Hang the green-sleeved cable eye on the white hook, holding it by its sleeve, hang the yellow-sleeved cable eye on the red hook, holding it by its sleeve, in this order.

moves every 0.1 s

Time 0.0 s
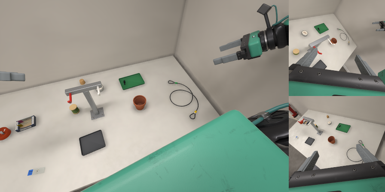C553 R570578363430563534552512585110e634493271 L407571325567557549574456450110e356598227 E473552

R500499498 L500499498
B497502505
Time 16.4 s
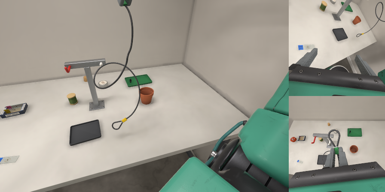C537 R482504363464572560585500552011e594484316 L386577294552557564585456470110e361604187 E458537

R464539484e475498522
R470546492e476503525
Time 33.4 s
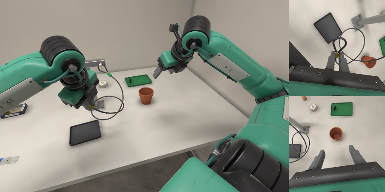C537 R518563376469581550585500552070e613568342 L452577341496595531540473588012e387553265 E458537

L484483504504517510500
L484484505504517510500
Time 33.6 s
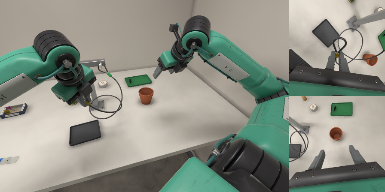C537 R518563376469581550585500552070e613568342 L448574343493594534552474581012e386550264 E458537

L483484505503516510500
L483484506503516509500
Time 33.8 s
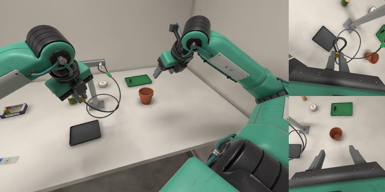C537 R518563376469581550585500552070e613568342 L445571344491592537564476574012e385547263 E458537

L483484507503517509500
L482484507503517509500
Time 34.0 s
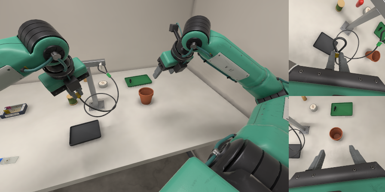C537 R518563376469581550585500552070e613568342 L441568346490591540574479565012e383545261 E458537

L481484508503517510500
L482484509504517509500
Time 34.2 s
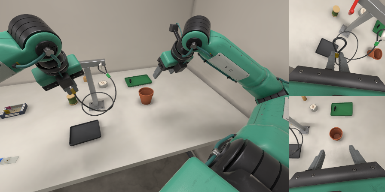C537 R518563376469581550585500552070e613568342 L437565348489589543582484555012e382543259 E458537

L482486511504517509500
L483486512503516509500
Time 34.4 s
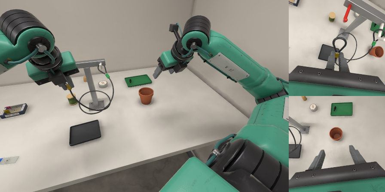C537 R518563376469581550585500552070e613568342 L434562350489587547589488543012e380541258 E458537

L484488512503515509500
L486489512503514508500
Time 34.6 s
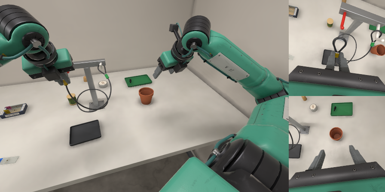C537 R518563376469581550585500552070e613568342 L430559353489586550594493533012e380540257 E458537

L488493511503512507500
L490495511502510506500
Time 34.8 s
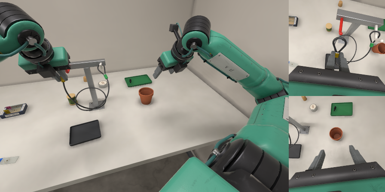C537 R518563376469581550585500552070e613568342 L428558356489584552597498524012e380540256 E458537

L494497509502508504500
L496498506501506503500
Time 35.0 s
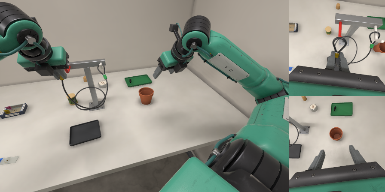C537 R518563376469581550585500552070e613568342 L426557358489583554598501518012e380539257 E458537

L498499502
hold
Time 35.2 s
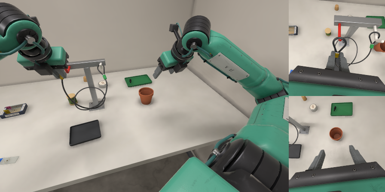C537 R518563376469581550585500552070e613568342 L426557359490583555599502515012e380540257 E458537

hold
L500500499
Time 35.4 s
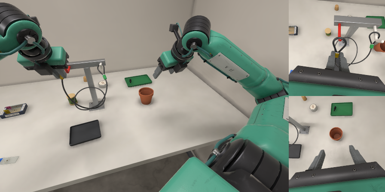C537 R518563376469581550585500552070e613568342 L426557359490583555599502516012e380540257 E458537

L500504502
L500509506
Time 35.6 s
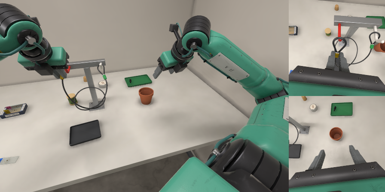C537 R518563376469581550585500552070e613568342 L426558360490583555599502516012e380540257 E458537

L499514511501500500500
L499517514503500501500
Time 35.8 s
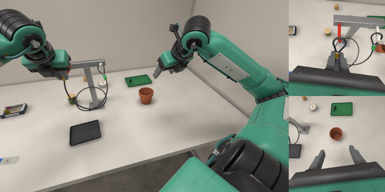C537 R518563376469581550585500552070e613568342 L425561362490583555599502516012e381542258 E458537

L498517515506500501500
L496516515508500501500
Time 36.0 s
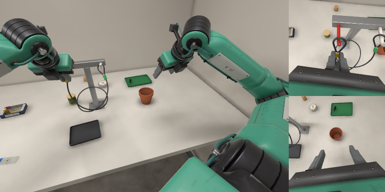C537 R518563376469581550585500552070e613568342 L425565366489581558599502516012e381544259 E458537

L494514516509500501500
L495512516509500501500
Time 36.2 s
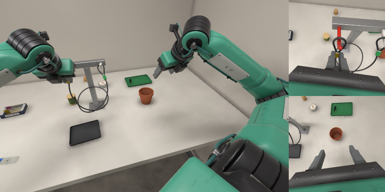C537 R518563376469581550585500552070e613568342 L424568369488577562599502516012e381547259 E458537

L496510513507500501500
L497506509505501501500
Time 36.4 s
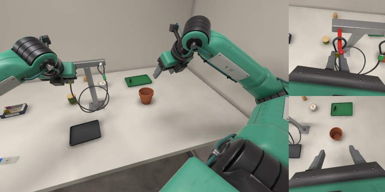C537 R518563376469581550585500552070e613568342 L423571373488574566599502516012e381549259 E458537

L498502505503500500500
hold
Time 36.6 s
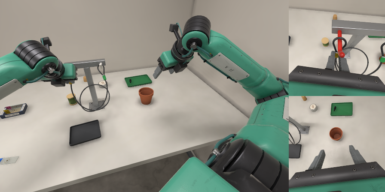C537 R518563376469581550585500552070e613568342 L423572374488572568599502516012e381551259 E458537

hold
L500499498
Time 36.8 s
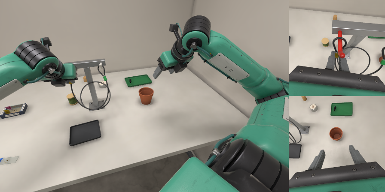C537 R518563376469581550585500552070e613568342 L423572374488572568599502516012e381551259 E458537

hold
hold
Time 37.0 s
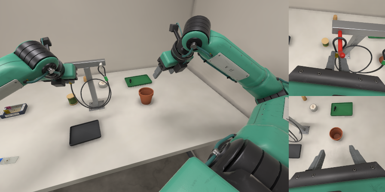C537 R518563376469581550585500552070e613568342 L423572374488572568599502516012e381551259 E458537

L500499498500500500540
L500499498500500500540
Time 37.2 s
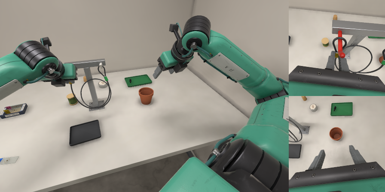C537 R518563376469581550585500552070e613568342 L423572374488572568599502516013e381551259 E458537

L500499498500500500540
L500499499500500500536
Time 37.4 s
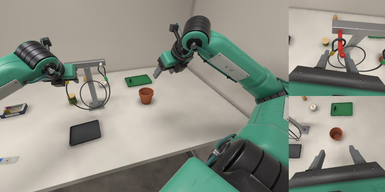C537 R518563376469581550585500552070e613568342 L423572374488572568599502516053e381551259 E458537

hold
hold
